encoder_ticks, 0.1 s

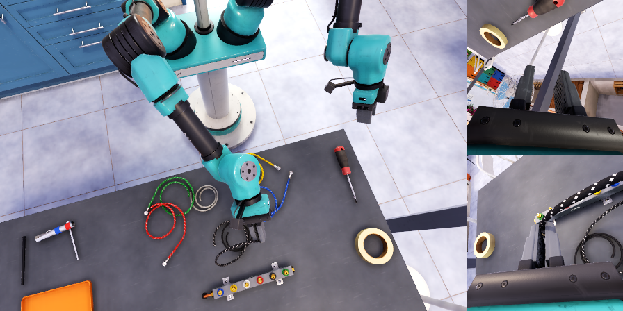R joints -12 55 80 -127 22 -43, 893 -24 1022, 86 6 -50, -11 -95 -30, 6. L joints 3 19 115 -66 25 93, 645 369 1060, 51 13 -85, -63 73 -27, 30. Camera 906 -84 1769, -32 6 -95, 25 97 -2
1906,2673,2959,598,2300,1555,6,2080,2267,3358,1294,2333,3106,30

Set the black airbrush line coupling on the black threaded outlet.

1931,2739,2879,524,2261,1466,0,2080,2267,3358,1294,2333,3106,30
